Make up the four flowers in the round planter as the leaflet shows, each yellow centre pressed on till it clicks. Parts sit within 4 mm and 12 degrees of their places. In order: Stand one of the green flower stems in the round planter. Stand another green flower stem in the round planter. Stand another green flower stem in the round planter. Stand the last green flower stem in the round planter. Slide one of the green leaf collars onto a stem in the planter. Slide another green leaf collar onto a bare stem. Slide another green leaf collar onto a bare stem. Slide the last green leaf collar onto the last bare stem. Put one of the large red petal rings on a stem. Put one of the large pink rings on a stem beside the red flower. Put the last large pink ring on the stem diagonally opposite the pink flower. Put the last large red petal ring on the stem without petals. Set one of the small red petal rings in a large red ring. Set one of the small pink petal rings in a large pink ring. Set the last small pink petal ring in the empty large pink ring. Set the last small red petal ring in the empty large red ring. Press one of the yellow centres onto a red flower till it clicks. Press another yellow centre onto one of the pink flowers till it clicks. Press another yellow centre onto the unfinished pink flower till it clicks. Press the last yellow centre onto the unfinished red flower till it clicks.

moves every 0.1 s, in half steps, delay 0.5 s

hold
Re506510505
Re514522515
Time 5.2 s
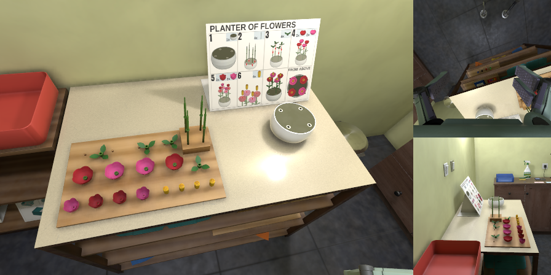C554 R568585243500600500401500517120e595555163

Re514524515
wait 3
B502499500
B510496501
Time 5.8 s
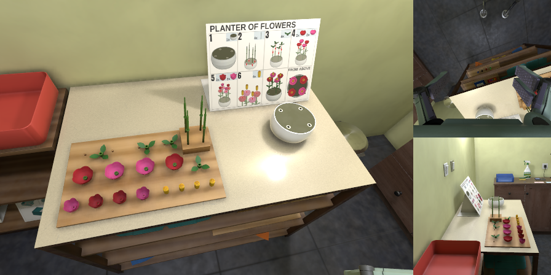C554 R568585243500600500401500517120e596558164

B522490502
B534484503
B545479504
B553477504
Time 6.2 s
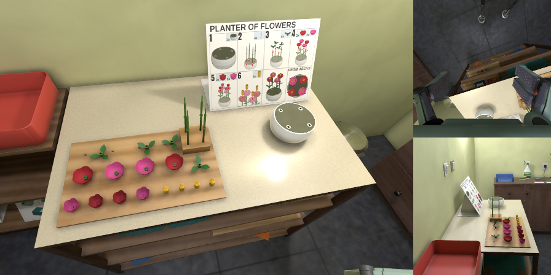C554 R568585243500600500401500517120e597559165

B557475505
B560473505
B559473505
B555475505
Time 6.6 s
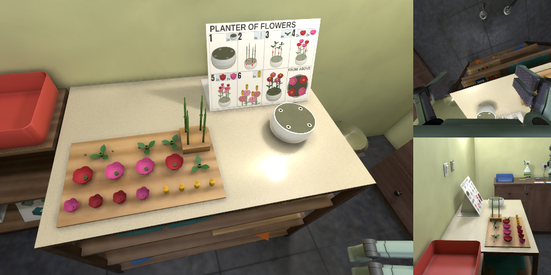C554 R573585253500600500401500516120e602559172

B549478505
B541481504
B531486502
B519492501
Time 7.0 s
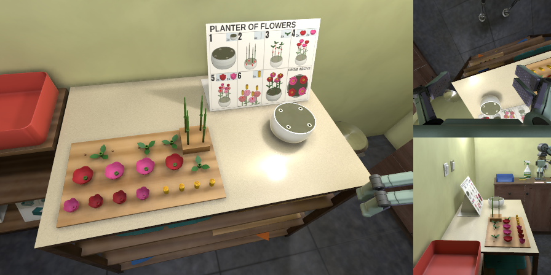C554 R587585276500600500401500515120e615559195

B508497501
hold
hold
hold
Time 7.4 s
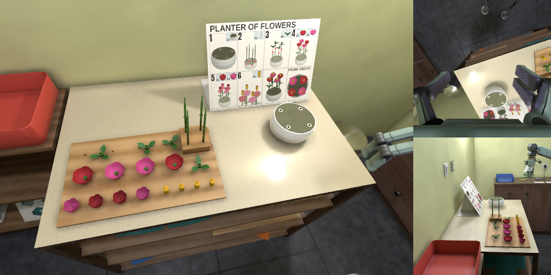C554 R597586295500600500401500514120e627559216

hold
hold
R498500501500500500460
R490502507500500500460
